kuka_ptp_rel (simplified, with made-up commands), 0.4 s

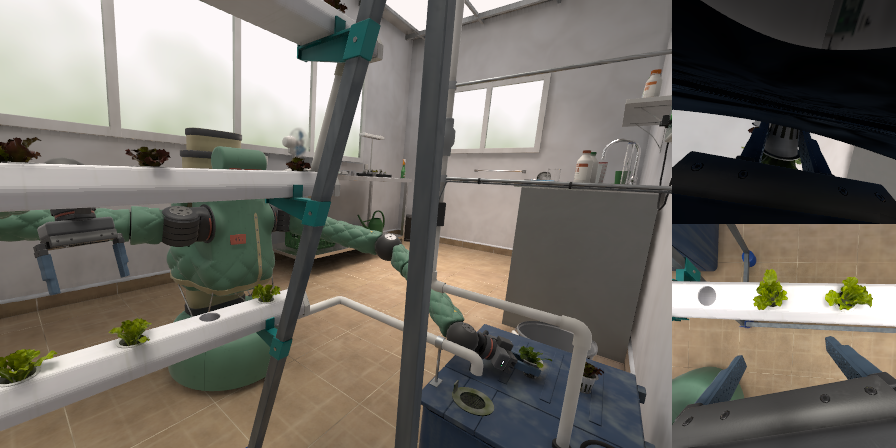R joints 72 103 -51 126 102 -84 11, 510 -577 318, 33 9 -94, 26 -97 0, 110. L joints 82 24 -104 57 14 -63 -77, 1160 308 29, 80 52 -30, -55 84 0, 39. Torso joints 129. Camera 1261 -688 549, -66 74 -16, 74 67 5

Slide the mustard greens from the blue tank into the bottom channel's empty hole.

R: PTP_REL {A1 -0.05, A2 0.09, A3 -0.15, A4 0.07, A5 -0.06, A6 0.21, A7 -0.03}
L: PTP_REL {A1 3.29, A2 1.93, A3 0.50, A4 4.15, A5 2.56, A6 -2.08, A7 -2.46}
L: GRIP(37.9)
SET_torso({t1 1.5})
